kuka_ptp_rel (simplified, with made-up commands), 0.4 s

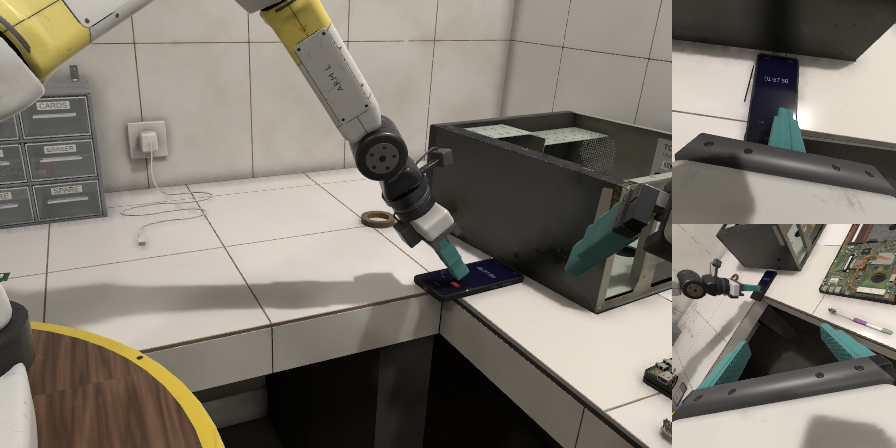R joints 11 23 -1 118 64 44 77, 602 -81 247, 33 68 -66, 70 -64 -31, 110. L joints 31 52 11 95 131 2 16, 751 350 38, 59 -4 -81, -7 -100 0, 0. Camera 228 -324 446, 38 84 -37, 91 -40 2

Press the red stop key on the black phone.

R: PTP_REL {A1 -0.02, A2 0.07, A3 0.00, A4 -0.08, A5 -0.02, A6 0.00, A7 0.05}
L: PTP_REL {A1 -1.08, A2 1.89, A3 -2.04, A4 -0.77, A5 0.12, A6 1.86, A7 0.31}
L: GRIP(0.1)
